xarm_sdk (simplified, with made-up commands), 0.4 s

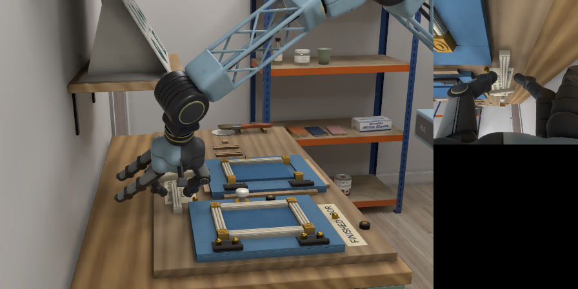R 835 200 62, 11 -49 -86, 99 11 6, 34, tips 0 -30 176, 30 122 159, 0 27 178, -30 122 160. Base. Camera 743 1292 507, 0 -95 -30, -100 1 -1
arm.set_servo_cartesian([834.8, 199.9, 62.0, 175.9, 30.2, 94.3])
arm.set_gripper_position(189)
arm.move_thumb(0.0, -29.7, 176.0)
arm.move_index(30.3, 122.4, 159.1)
arm.move_middle(0.0, 27.5, 177.9)
arm.move_ring(-30.3, 121.7, 159.7)
base.move(0.0, 0.0, 0.0)

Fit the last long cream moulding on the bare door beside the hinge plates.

arm.set_servo_cartesian([834.8, 198.1, 42.5, 175.7, 32.8, 94.2])
arm.move_thumb(0.0, -30.5, 175.6)
arm.move_index(30.3, 125.6, 155.9)
arm.move_middle(0.0, 27.3, 177.6)
arm.move_ring(-30.3, 125.0, 156.5)
